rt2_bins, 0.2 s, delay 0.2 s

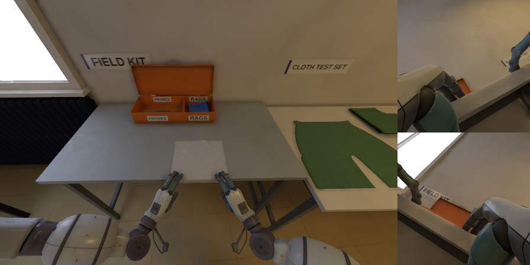R 495 -105 786, 79 38 -49, 43 23 87, 91, tips 21 3 153, 30 114 154, 6 114 155. L 498 104 785, 80 -37 -47, -43 19 -88, 91, tips 21 -3 153, 30 -114 155, 6 -114 155. Base. Head 0 45. Camera 195 0 1447, 71 0 -71, 0 -100 0

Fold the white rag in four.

0 128 128 128 128 128 128 69 128 128 128 128 128 128 128 128 128 128 128 128 128 128 128 93 128 128 128 128 128 128 128 128 128 128 128 128 128 128
